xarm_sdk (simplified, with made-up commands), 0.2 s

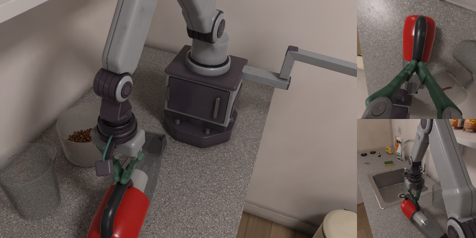R 407 -50 167, -1 0 -100, -1 -100 0, 0. Camera 755 172 665, -72 -23 -65, -36 93 6
arm.set_servo_cartesian([406.5, -50.2, 166.9, -179.8, 0.4, -0.5])
arm.set_gripper_position(0)

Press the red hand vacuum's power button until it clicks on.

arm.set_servo_cartesian([406.5, -50.2, 158.9, -179.8, 0.3, -0.5])
